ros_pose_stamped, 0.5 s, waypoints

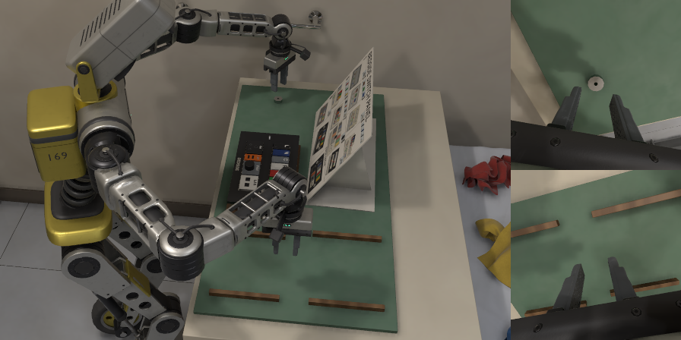R 420 -360 131, 0 0 -100, -94 34 0, 34. L 598 358 85, 0 0 -100, -77 -64 0, 40. Base. Camera 99 -1337 1311, 18 72 -67, 97 -24 1
right_pose: {position: {x: 0.4196, y: -0.3598, z: 0.1312}, orientation: {x: 0.575, y: -0.818, z: 0.001, w: 0.001}}
right_gripper: {position: 0.0341}
left_pose: {position: {x: 0.5984, y: 0.3584, z: 0.0849}, orientation: {x: -0.906, y: 0.423, z: -0.001, w: 0.000}}
left_gripper: {position: 0.0405}
base: {forward: 0.0000, left: 0.0000, turn_left: 0.000}

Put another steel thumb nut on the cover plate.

right_pose: {position: {x: 0.4199, y: -0.3598, z: 0.1312}, orientation: {x: 0.575, y: -0.818, z: 0.001, w: 0.001}}
left_pose: {position: {x: 0.5977, y: 0.3584, z: 0.0302}, orientation: {x: -0.906, y: 0.423, z: -0.001, w: 0.001}}
